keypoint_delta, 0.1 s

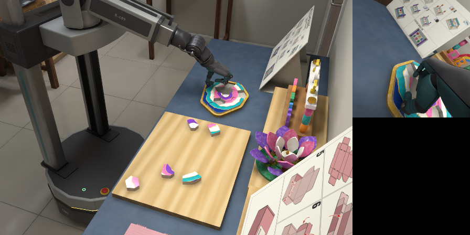R 189 854 1319, 0 100 -1, 100 0 10, 22, tips 16 19 106, 16 77 105, 6 36 86, -8 32 78, -18 32 70. Base. Camera 1682, 0 62 79, 100 0 0

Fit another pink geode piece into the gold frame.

R480487452495499498504499504t500500500i500500500m500500500r500500499l500500500
